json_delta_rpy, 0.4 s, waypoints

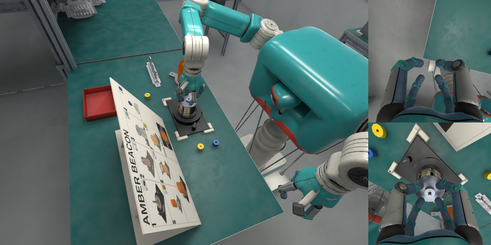R 464 -166 863, 0 -1 -100, -15 -99 1, 36, tips 0 -25 123, 25 0 123, 0 25 123, -25 0 123. L 400 289 931, -1 1 -100, 81 -58 -1, 36, tips 0 25 123, 25 0 123, 0 -25 123, -25 0 123. Camera 733 271 1398, -30 -51 -81, -90 42 7

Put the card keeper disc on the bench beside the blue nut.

{"right": {"position": {"x": -0.8, "y": 0.3, "z": -9.7}, "index": {"index_x": -0.1, "index_y": 0.0, "index_z": 0.0}, "middle": {"middle_x": 0.0, "middle_y": -0.5, "middle_z": 0.0}, "ring": {"ring_x": 0.5, "ring_y": 0.0, "ring_z": -0.1}}, "left": {"position": {"x": 0.0, "y": -0.7, "z": 0.3}, "grip": 0.28, "index": {"index_x": 0.1, "index_y": 0.0, "index_z": 0.0}, "middle": {"middle_x": 0.0, "middle_y": 0.6, "middle_z": -0.9}, "ring": {"ring_x": 0.7, "ring_y": 0.0, "ring_z": -0.9}}}
